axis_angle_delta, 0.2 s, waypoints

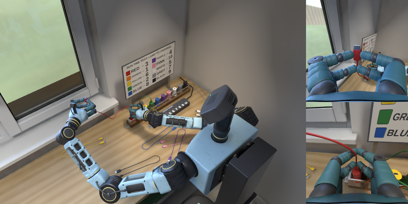R 670 35 139, 95 14 -27, 14 -99 -2, 0, tips 18 -4 132, 19 7 132, -19 6 131, -19 -10 131. L 609 315 432, 58 -81 0, -81 -58 0, 10, tips 19 13 108, 19 -13 108, -19 -6 109, -19 6 108. Base. Camera -286 624 1294, 56 -44 -70, -64 -77 -2

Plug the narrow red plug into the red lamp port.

right position: 0.0 0.0 0.0; rotation: -1.00 0.09 -0.01 0.1; thumb: 0.0 1.2 -0.6; index: 0.0 -2.0 -1.0; middle: 0.0 -1.8 -0.9; ring: 0.0 1.9 -0.9
left position: 0.0 0.0 0.0; gripper: 0.0; thumb: 0.0 -0.1 0.0; index: 0.0 0.2 -0.2; middle: 0.0 0.4 -0.3; ring: 0.0 -0.3 -0.2
base: 0.0 0.0 0.0
